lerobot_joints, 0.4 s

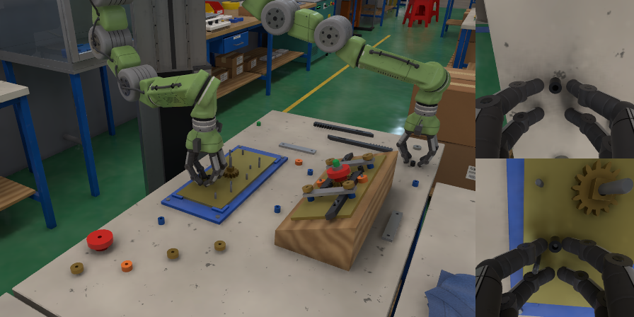R joints -24 -13 56 64 129 135 106, 452 -34 33, 0 0 -100, 67 74 0, 14, tips 18 -15 146, 18 15 147, -18 10 145, -18 -8 145. L joints 43 56 9 13 28 -94 23, 517 612 17, 0 0 -100, -79 -62 0, 24, tips 18 20 147, 18 -20 147, -18 -20 147, -18 20 146. Torso joints 712. Base. Camera 1412 -290 598, -84 30 -45, 34 94 0
{"right_j1.pos": -23.8, "right_j2.pos": -13.5, "right_j3.pos": 55.5, "right_j4.pos": 64.4, "right_j5.pos": 129.4, "right_j6.pos": 135.0, "right_j7.pos": 105.8, "right_grip.pos": 11, "right_thumb_x.pos": 18.3, "right_thumb_y.pos": -14.7, "right_thumb_z.pos": 146.3, "right_index_x.pos": 18.4, "right_index_y.pos": 15.5, "right_index_z.pos": 146.7, "right_middle_x.pos": -18.4, "right_middle_y.pos": 9.9, "right_middle_z.pos": 144.5, "right_ring_x.pos": -18.4, "right_ring_y.pos": -7.8, "right_ring_z.pos": 144.5, "left_j1.pos": 43.5, "left_j2.pos": 56.3, "left_j3.pos": 8.9, "left_j4.pos": 13.3, "left_j5.pos": 28.0, "left_j6.pos": -93.7, "left_j7.pos": 22.6, "left_grip.pos": 19, "left_thumb_x.pos": 18.5, "left_thumb_y.pos": 19.9, "left_thumb_z.pos": 146.6, "left_index_x.pos": 18.4, "left_index_y.pos": -19.8, "left_index_z.pos": 146.7, "left_middle_x.pos": -18.4, "left_middle_y.pos": -19.7, "left_middle_z.pos": 146.5, "left_ring_x.pos": -18.4, "left_ring_y.pos": 19.9, "left_ring_z.pos": 146.4, "t1.pos": 711.8, "forward.pos": 0.0, "left.pos": 0.0, "turn_left.pos": 0.0}

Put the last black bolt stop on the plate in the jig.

{"right_j1.pos": -23.8, "right_j2.pos": -13.5, "right_j3.pos": 55.5, "right_j4.pos": 64.4, "right_j5.pos": 129.5, "right_j6.pos": 135.0, "right_j7.pos": 105.8, "right_grip.pos": 17, "right_thumb_x.pos": 18.3, "right_thumb_y.pos": -18.6, "right_thumb_z.pos": 146.4, "right_index_x.pos": 18.4, "right_index_y.pos": 19.5, "right_index_z.pos": 146.6, "right_middle_x.pos": -18.4, "right_middle_y.pos": 18.3, "right_middle_z.pos": 146.2, "right_ring_x.pos": -18.4, "right_ring_y.pos": -17.6, "right_ring_z.pos": 145.6, "left_j1.pos": 43.5, "left_j2.pos": 56.8, "left_j3.pos": 8.2, "left_j4.pos": 13.3, "left_j5.pos": 27.9, "left_j6.pos": -93.4, "left_j7.pos": 22.5, "left_grip.pos": 6, "left_thumb_x.pos": 18.5, "left_thumb_y.pos": 11.4, "left_thumb_z.pos": 146.6, "left_index_x.pos": 18.4, "left_index_y.pos": -11.2, "left_index_z.pos": 146.8, "left_middle_x.pos": -18.4, "left_middle_y.pos": -11.1, "left_middle_z.pos": 146.6, "left_ring_x.pos": -18.4, "left_ring_y.pos": 11.4, "left_ring_z.pos": 146.5, "t1.pos": 711.8, "forward.pos": 0.1, "left.pos": -0.1, "turn_left.pos": 0.0}
